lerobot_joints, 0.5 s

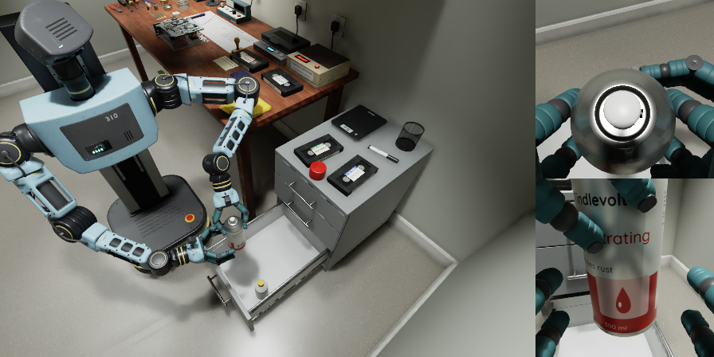R joints 27 1 -40 60 105 -42 -4, 512 154 555, 22 97 -14, 97 -22 0, 89, tips 19 -52 131, 19 53 131, -19 53 131, -19 -53 131. L joints 80 66 -99 124 -137 51 -32, 514 192 620, 61 -19 -77, -30 -95 0, 52, tips 19 33 130, 19 -35 131, -19 -35 131, -19 33 131. Torso joints 405. Camera 942 22 1415, -51 38 -77, 60 80 -1
{"right_j1.pos": 26.7, "right_j2.pos": 0.5, "right_j3.pos": -40.3, "right_j4.pos": 60.5, "right_j5.pos": 105.1, "right_j6.pos": -42.3, "right_j7.pos": -4.3, "right_grip.pos": 79, "right_thumb_x.pos": 18.6, "right_thumb_y.pos": -52.2, "right_thumb_z.pos": 131.2, "right_index_x.pos": 18.6, "right_index_y.pos": 52.7, "right_index_z.pos": 131.3, "right_middle_x.pos": -18.6, "right_middle_y.pos": 52.8, "right_middle_z.pos": 131.4, "right_ring_x.pos": -18.6, "right_ring_y.pos": -52.5, "right_ring_z.pos": 131.4, "left_j1.pos": 80.4, "left_j2.pos": 65.6, "left_j3.pos": -99.4, "left_j4.pos": 123.6, "left_j5.pos": -137.2, "left_j6.pos": 51.1, "left_j7.pos": -32.3, "left_grip.pos": 47, "left_thumb_x.pos": 19.1, "left_thumb_y.pos": 33.3, "left_thumb_z.pos": 130.2, "left_index_x.pos": 18.6, "left_index_y.pos": -35.3, "left_index_z.pos": 131.3, "left_middle_x.pos": -18.6, "left_middle_y.pos": -35.0, "left_middle_z.pos": 131.1, "left_ring_x.pos": -18.6, "left_ring_y.pos": 32.9, "left_ring_z.pos": 130.8, "t1.pos": 405.0}

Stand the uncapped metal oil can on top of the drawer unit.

{"right_j1.pos": 23.0, "right_j2.pos": 7.3, "right_j3.pos": -39.1, "right_j4.pos": 69.5, "right_j5.pos": 105.0, "right_j6.pos": -44.0, "right_j7.pos": -1.0, "right_grip.pos": 79, "right_thumb_x.pos": 18.6, "right_thumb_y.pos": -52.9, "right_thumb_z.pos": 131.6, "right_index_x.pos": 18.6, "right_index_y.pos": 53.3, "right_index_z.pos": 131.2, "right_middle_x.pos": -18.6, "right_middle_y.pos": 52.5, "right_middle_z.pos": 131.5, "right_ring_x.pos": -18.6, "right_ring_y.pos": -53.5, "right_ring_z.pos": 131.1, "left_j1.pos": 83.3, "left_j2.pos": 83.5, "left_j3.pos": -94.1, "left_j4.pos": 131.1, "left_j5.pos": -132.1, "left_j6.pos": 60.5, "left_j7.pos": -26.4, "left_grip.pos": 34, "left_thumb_x.pos": 18.7, "left_thumb_y.pos": -3.6, "left_thumb_z.pos": 115.4, "left_index_x.pos": 18.6, "left_index_y.pos": 20.3, "left_index_z.pos": 99.4, "left_middle_x.pos": -18.6, "left_middle_y.pos": 20.5, "left_middle_z.pos": 99.3, "left_ring_x.pos": -18.6, "left_ring_y.pos": -19.7, "left_ring_z.pos": 100.3, "t1.pos": 405.1}
